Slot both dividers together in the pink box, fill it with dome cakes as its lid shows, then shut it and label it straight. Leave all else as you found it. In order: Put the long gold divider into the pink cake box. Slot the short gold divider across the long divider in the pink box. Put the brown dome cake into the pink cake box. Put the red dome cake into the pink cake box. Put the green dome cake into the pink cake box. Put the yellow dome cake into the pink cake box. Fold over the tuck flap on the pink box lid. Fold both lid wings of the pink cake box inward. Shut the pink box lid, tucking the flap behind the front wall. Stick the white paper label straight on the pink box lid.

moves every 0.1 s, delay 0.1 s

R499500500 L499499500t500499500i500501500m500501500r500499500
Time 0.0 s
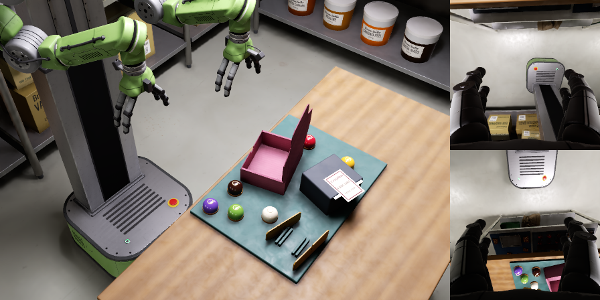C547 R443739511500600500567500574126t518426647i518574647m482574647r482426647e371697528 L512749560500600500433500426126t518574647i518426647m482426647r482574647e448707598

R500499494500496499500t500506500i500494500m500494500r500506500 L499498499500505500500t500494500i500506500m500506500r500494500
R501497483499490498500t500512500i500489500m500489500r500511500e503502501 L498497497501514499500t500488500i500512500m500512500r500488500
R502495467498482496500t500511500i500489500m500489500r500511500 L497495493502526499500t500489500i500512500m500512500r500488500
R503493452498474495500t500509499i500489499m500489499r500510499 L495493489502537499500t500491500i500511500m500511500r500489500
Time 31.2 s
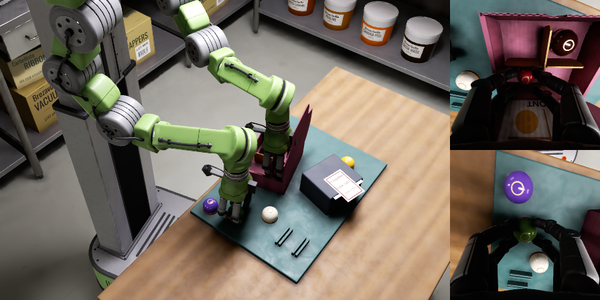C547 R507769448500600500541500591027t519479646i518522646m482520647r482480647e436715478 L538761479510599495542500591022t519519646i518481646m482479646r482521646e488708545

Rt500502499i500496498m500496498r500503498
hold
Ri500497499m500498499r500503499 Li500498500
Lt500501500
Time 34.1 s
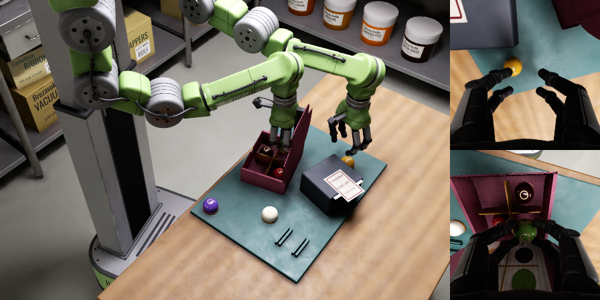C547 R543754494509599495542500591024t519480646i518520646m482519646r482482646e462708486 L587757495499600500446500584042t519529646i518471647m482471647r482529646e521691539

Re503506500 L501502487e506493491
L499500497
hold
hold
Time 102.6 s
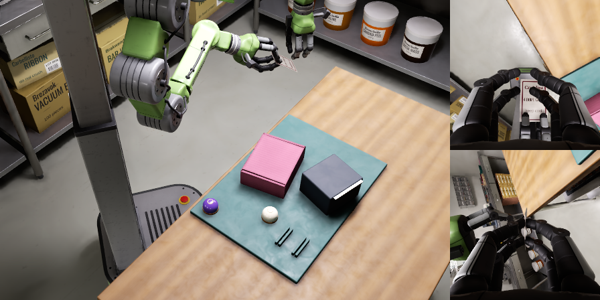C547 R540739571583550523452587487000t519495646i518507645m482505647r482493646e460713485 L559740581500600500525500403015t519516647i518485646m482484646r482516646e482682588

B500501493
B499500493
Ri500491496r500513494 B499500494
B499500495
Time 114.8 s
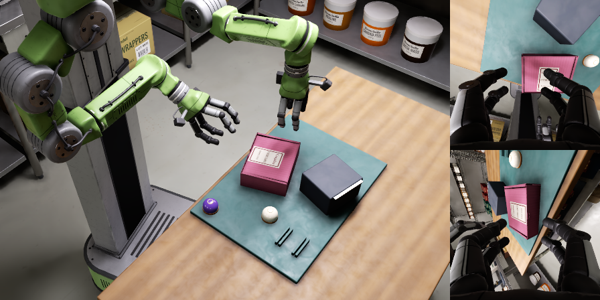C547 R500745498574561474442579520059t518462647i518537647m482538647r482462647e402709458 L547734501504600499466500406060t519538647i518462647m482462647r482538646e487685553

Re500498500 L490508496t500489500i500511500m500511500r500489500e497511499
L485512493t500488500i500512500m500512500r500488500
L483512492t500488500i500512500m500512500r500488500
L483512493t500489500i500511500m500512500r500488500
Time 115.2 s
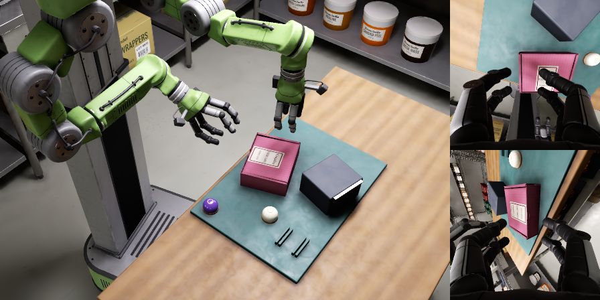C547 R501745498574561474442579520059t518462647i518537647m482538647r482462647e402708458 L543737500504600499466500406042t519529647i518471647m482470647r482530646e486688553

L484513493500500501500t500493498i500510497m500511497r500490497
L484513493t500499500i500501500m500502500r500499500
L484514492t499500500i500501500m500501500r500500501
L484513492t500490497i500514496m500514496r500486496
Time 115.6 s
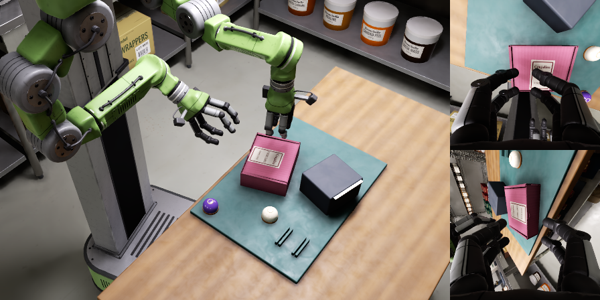C547 R500745498575561474442579520059t518462647i518537647m482538647r482462647e402708458 L537742496503600499466500406021t519519646i518482645m482482645r482518645e483690553

L484512492t500499501i500501501m500501501r500499501
L485513494t500496499i500506498m500507498r500493498
L486513494t500504502i500494502m500493502r500506502
L489512495
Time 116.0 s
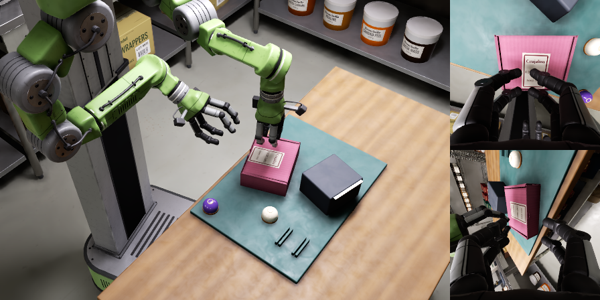C547 R500745498575561474442579520059t518462647i518537647m482538647r482462647e402708458 L531748493503600499466500406013t519516646i518486645m482487645r482514645e480692553

L493512497t500503501
L495513499r500502501
L495512498
L496511499
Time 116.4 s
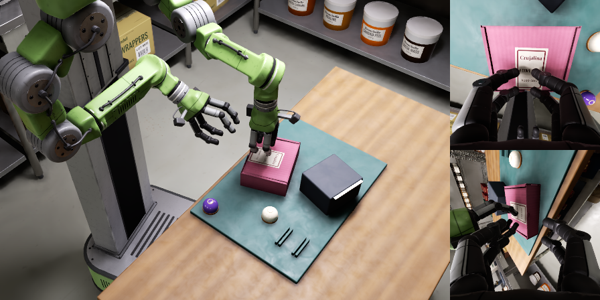C547 R500745498575561474442579520059t518462647i518537647m482538647r482462647e402708458 L527753491503600499466500406019t518518647i518483646m482482646r482518646e479694553

L498511500
L500509501
L500507501500500500500
L499504501
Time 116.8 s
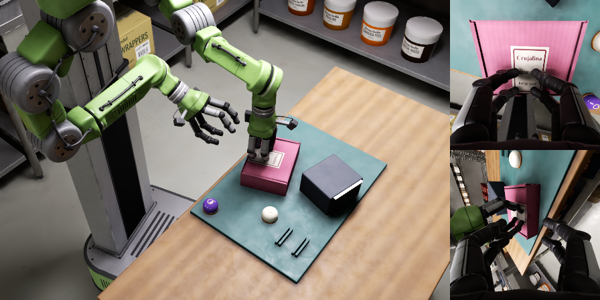C547 R500745498575561474442579520059t518462647i518537647m482538647r482462647e402708458 L527757490503600499466500406019t518518646i518483646m482482646r482518646e479696553

L499499500i500499501
L498497497
L497497492
L497500491
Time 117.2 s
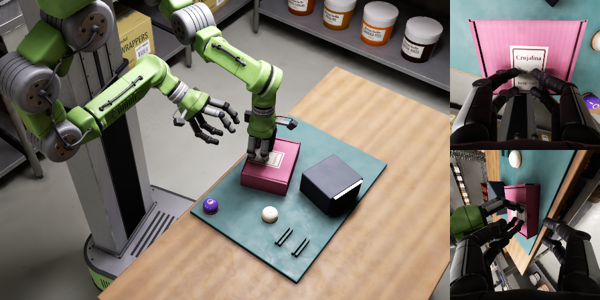C547 R500745498575561474442579520059t518462647i518537647m482538647r482462647e402708458 L526757490503600499466500406020t518518646i518482647m482482646r482518647e479696553

L497503494
L498505498
L498506501i500501500
L499503502i500502500
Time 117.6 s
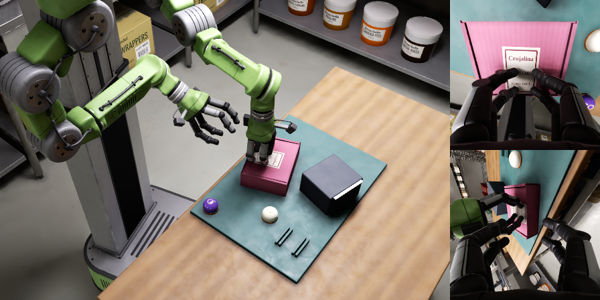C547 R500745498575561474442579520059t518462647i518537647m482538647r482462647e402708458 L526757487503600499466500406021t518518647i518481647m482482646r482518647e480695551

L499497502
L502486505t500506500i500495500m500494500r500507500
L508473510t500512500i500488500m500489500r500513500
L515464519t500514500i500486500m500486500r500514500
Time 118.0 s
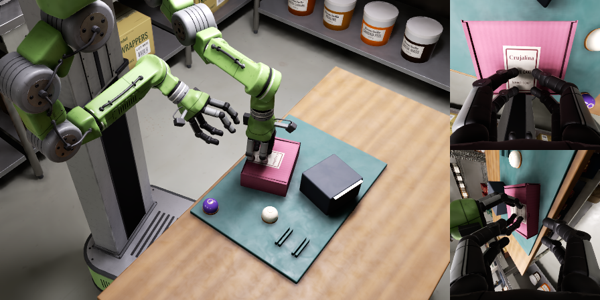C547 R501745498574561474442579520059t518462647i518537647m482538647r482462647e402708458 L526755488503600499466500406022t518519647i518481647m482481646r482519647e480694551

L523458530
L525460534
L521470529m500498500
L514482519
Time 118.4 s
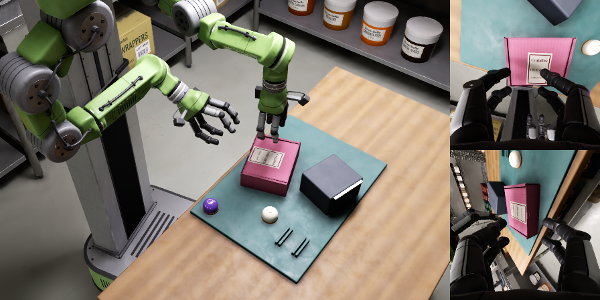C547 R500745498575561474442579520059t518462647i518537647m482538647r482462647e402708458 L534740498503600498466500406049t518533647i518468647m482468646r482532647e481689555

L506492509
hold
hold
hold
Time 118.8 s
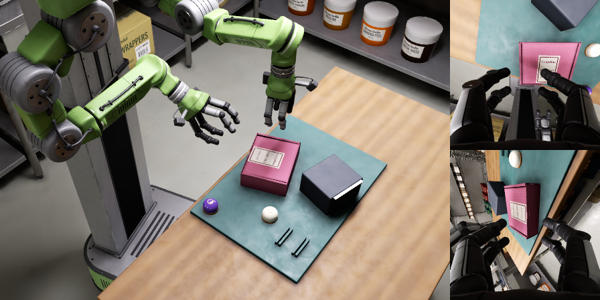C547 R501745498574561474442579520059t518462647i518537647m482538647r482462647e402708458 L538735503503600499466500406050t518533647i518467647m482467646r482533647e482689556

L499499501
hold
hold
hold
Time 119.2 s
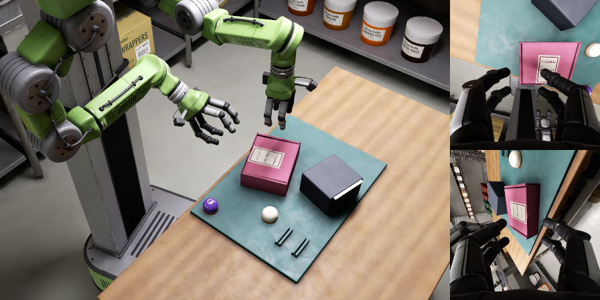C547 R500745498575561474442579520059t518462647i518537647m482538647r482462647e402708458 L538735503503600499466500406050t518533647i518467647m482467646r482533647e482689556

hold
hold
hold
hold
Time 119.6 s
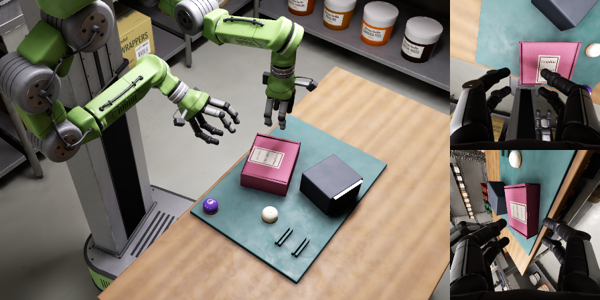C547 R500745498575561474442579520059t518462647i518537647m482538647r482462647e402708458 L538735502503600499466500406050t518533647i518467647m482467646r482533647e482689556

done
